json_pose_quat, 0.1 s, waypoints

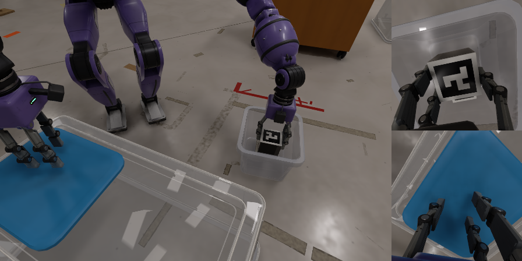R 558 -184 412, 0 0 -100, 95 -32 0, 49. L 518 479 163, 8 -7 -99, -59 -81 1, 77. Camera 965 32 782, -67 22 -71, 33 94 -2
{"right": {"position": [0.558, -0.184, 0.412], "rotation": [0.001, 0.814, 0.581, 0.002], "gripper": 0.049}, "left": {"position": [0.518, 0.479, 0.163], "rotation": [0.021, 0.950, -0.308, 0.048], "gripper": 0.077}}

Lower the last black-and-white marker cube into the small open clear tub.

{"right": {"position": [0.559, -0.183, 0.412], "rotation": [0.001, 0.814, 0.580, -0.001]}, "left": {"position": [0.519, 0.479, 0.114], "rotation": [0.018, 0.951, -0.306, 0.047], "gripper": 0.067}}
